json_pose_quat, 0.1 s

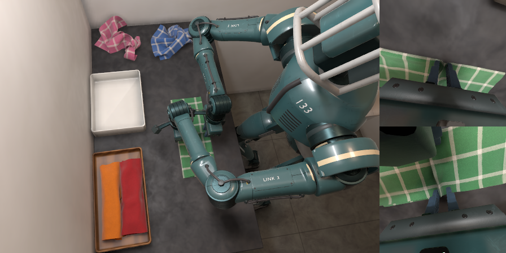R 313 -65 15, 10 0 -99, 1 -100 0, 19. L 419 -62 14, -5 -1 -100, 1 -100 1, 18. Camera 511 372 1063, -12 -40 -91, -99 15 6
{"right": {"position": [0.313, -0.065, 0.015], "rotation": [0.001, -0.999, -0.007, -0.052], "gripper": 0.019}, "left": {"position": [0.419, -0.062, 0.014], "rotation": [0.006, 1.000, 0.006, -0.027], "gripper": 0.018}}

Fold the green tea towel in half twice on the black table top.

{"right": {"position": [0.312, -0.065, 0.012], "rotation": [-0.003, -0.999, -0.007, -0.050], "gripper": 0.013}, "left": {"position": [0.418, -0.062, 0.010], "rotation": [0.005, 0.999, 0.006, -0.031], "gripper": 0.012}}
